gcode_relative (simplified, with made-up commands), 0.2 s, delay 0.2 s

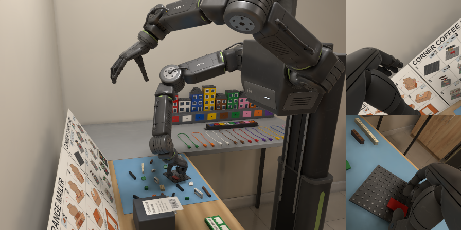R 371 -170 819, 6 -18 -98, -97 -26 -1, 15, tips 14 20 91, 15 58 92, 5 37 58, -8 35 50, -19 34 46. L 568 -22 1251, 0 0 -100, -100 0 0, 81, tips 13 10 103, 18 -89 104, 3 -90 105, -11 -90 102, -24 -88 86. Base. Camera 697 897 1412, -27 -92 -29, -96 27 1

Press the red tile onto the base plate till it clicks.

T1 G91 G1 X-0.3 Y-0.4 Z0.4 A0.0 B0.0 C0.0 S15.6
T1 M100 (index) -0.5 0.5 1.0
T1 M100 (ring) 0.1 0.1 1.0
T1 M100 (little) 0.6 -0.8 1.4
